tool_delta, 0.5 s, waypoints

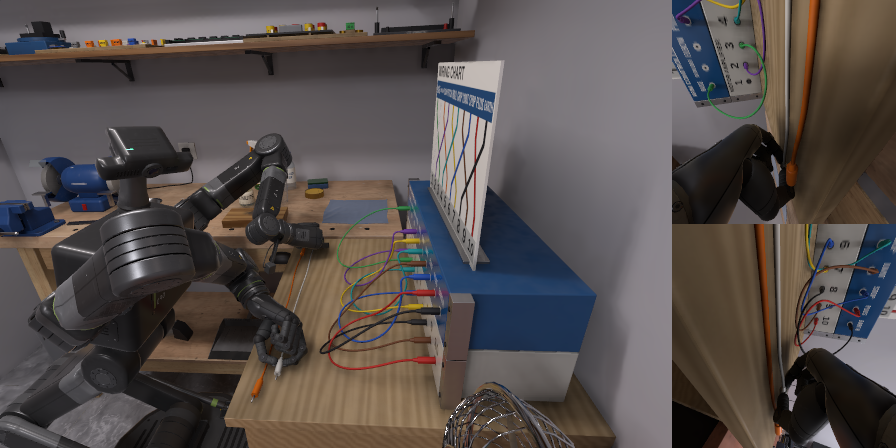R -127 509 490, -2 59 -81, 100 -1 -4, 0, tips 17 35 107, 18 57 109, 7 44 65, -10 41 58, -22 41 53. L -88 509 980, 10 59 80, -99 1 12, 0, tips 17 -36 106, 19 -58 108, 7 -44 65, -10 -40 58, -21 -39 53. Base. Camera 513, -2 41 91, 100 4 0

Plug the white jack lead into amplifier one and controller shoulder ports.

R491499492500500499499t503518489i505481488m500501498r500501498l500501498 L492501493500500501499t503483489i504519488m500499497r500499498l500498498 B500500500
